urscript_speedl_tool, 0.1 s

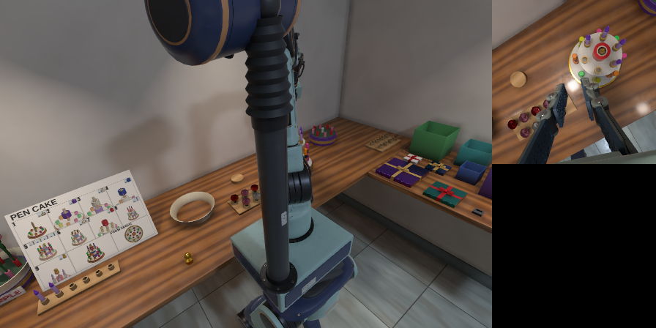R 134 443 1068, -9 95 31, 95 -1 31, 26. Base. Camera 773, -6 53 85, 99 11 0

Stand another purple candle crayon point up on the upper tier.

speedl(in_tool([-0.079, -0.268, 0.018, 0.16, 0.08, -0.30]), a=5)
rq_move(207)
set_base([0.000, 0.000, 0.00])
